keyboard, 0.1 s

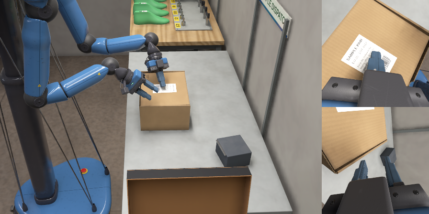R -33 924 1383, 78 62 3, 62 -78 2, 40. L 15 973 1532, 26 77 -59, -91 0 -40, 0. Base. Camera 1137, 0 59 81, 100 -1 0

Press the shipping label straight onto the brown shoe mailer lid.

L> a8 f3
